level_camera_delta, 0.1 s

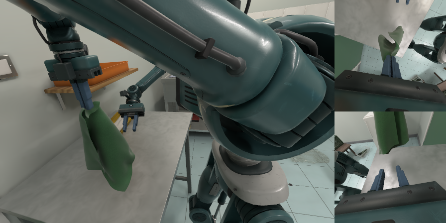R -198 334 577, -4 50 -87, -100 -1 3, 32. L -231 138 386, -1 100 1, 99 1 -13, 2. Base. Camera 1330, -4 42 91, 99 10 0

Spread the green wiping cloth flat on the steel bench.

R500500500 L502495499500494500499 B500500500
